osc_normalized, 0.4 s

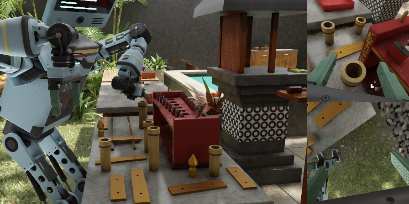R 352 -507 303, 0 0 -100, 0 -100 0, 110. L 384 241 183, 28 83 -48, 95 -32 -1, 70. Base. Camera 797 -1300 506, -22 95 -22, 98 22 -1

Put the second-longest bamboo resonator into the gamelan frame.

[0.000, 0.000, 0.000, 0.000, 0.000, 0.000, -1.00, 0.016, 0.018, 0.010, -0.375, 0.149, -0.133, -0.27, 0.000, 0.000, 0.000]
